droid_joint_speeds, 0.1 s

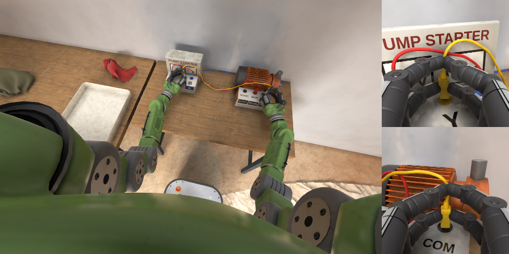R joints 20 -4 31 50 122 -43 -16, 685 -270 116, 97 24 1, 24 -97 5, 0, tips 18 -2 146, 18 8 147, -18 11 145, -18 -11 145. L joints 10 13 -2 66 131 -34 -31, 714 206 109, 97 -25 5, -24 -97 -9, 0, tips 18 2 146, 18 -7 146, -18 -12 145, -18 10 145. Torso joints 717. Base. Camera 96 14 762, 42 9 -90, 22 -98 0

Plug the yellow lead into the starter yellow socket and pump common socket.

[0.00, 0.12, -0.14, -0.08, 0.13, -0.05, -0.14, 1.00, 0.000, 0.000, 0.000, 0.000, 0.000, 0.000, 0.000, 0.000, 0.000, 0.000, 0.000, 0.000, 0.00, 0.09, -0.07, -0.14, 0.19, -0.07, -0.17, 1.00, 0.000, 0.000, 0.000, 0.000, 0.000, 0.000, 0.000, 0.000, 0.000, 0.000, 0.000, 0.000, -0.001, 0.000, 0.000, 0.00]
